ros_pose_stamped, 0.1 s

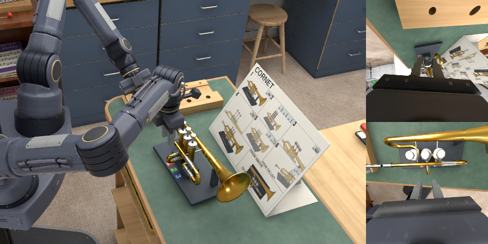R 489 45 177, 5 8 -100, 57 -82 -4, 25. L 407 257 110, 56 -52 -65, 81 51 29, 26. Base. Camera 542 -982 1130, -1 76 -65, 99 7 7
right_pose: {position: {x: 0.4888, y: 0.0450, z: 0.1766}, orientation: {x: -0.953, y: -0.298, z: -0.035, w: 0.033}}
right_gripper: {position: 0.0255}
left_pose: {position: {x: 0.4066, y: 0.2573, z: 0.1097}, orientation: {x: 0.490, y: 0.765, z: -0.076, w: 0.411}}
left_gripper: {position: 0.0258}
base: {forward: 0.0000, left: 0.0000, turn_left: 0.000}

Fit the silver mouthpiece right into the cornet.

right_pose: {position: {x: 0.4889, y: 0.0447, z: 0.1766}, orientation: {x: -0.953, y: -0.298, z: -0.035, w: 0.033}}
left_pose: {position: {x: 0.4102, y: 0.2519, z: 0.1120}, orientation: {x: 0.489, y: 0.770, z: -0.068, w: 0.404}}
left_gripper: {position: 0.0160}
base: {forward: 0.0000, left: 0.0001, turn_left: 0.000}
